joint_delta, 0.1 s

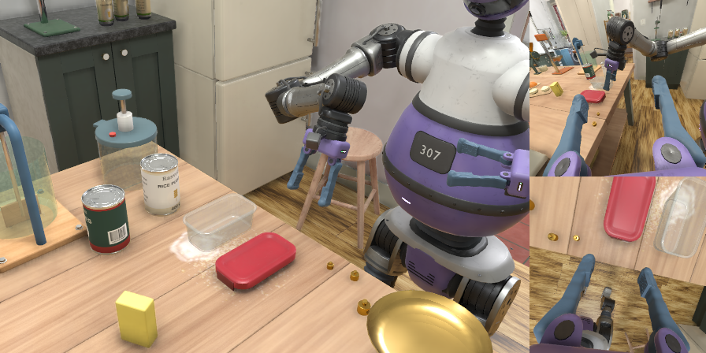R joints 69 13 -59 96 49 -106 -120, 542 -42 117, 37 3 -93, 8 -100 0, 70. L joints 6 32 14 137 -82 66 -22, 386 179 235, 41 -91 -7, -90 -42 11, 100. Torso joints 291. Camera 1192 563 683, -56 -65 -52, -77 64 3

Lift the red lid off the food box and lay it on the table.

done
